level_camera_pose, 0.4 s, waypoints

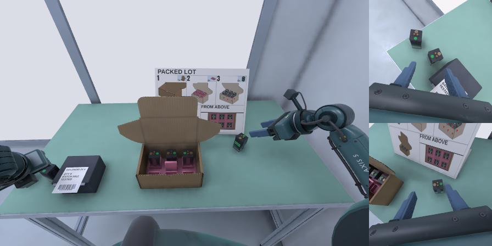R 263 401 416, -46 71 53, 77 2 64, 65. L -450 439 271, -39 82 43, 75 1 66, 64. Base. Camera 571, 0 67 75, 100 0 0
R566600354454571553577502564065 L387610318461582543575501566064 B500500500

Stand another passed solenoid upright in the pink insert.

R566612362469585543582500558065 L364615323458585532563501578064
